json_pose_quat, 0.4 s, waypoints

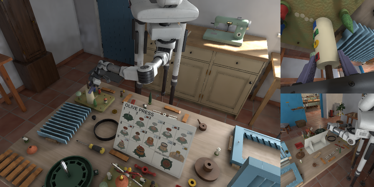R 319 -554 135, 11 -55 -83, 98 19 0, 49. Base. Camera 1385 -336 972, -76 11 -64, 13 99 2
{"arm": {"position": [0.319, -0.554, 0.135], "rotation": [0.227, 0.607, 0.737, -0.189], "gripper": 0.049}, "base": [0.000, 0.000, 0.000]}

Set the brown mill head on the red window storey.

{"arm": {"rotation": [0.228, 0.606, 0.738, -0.188], "gripper": 0.064}}
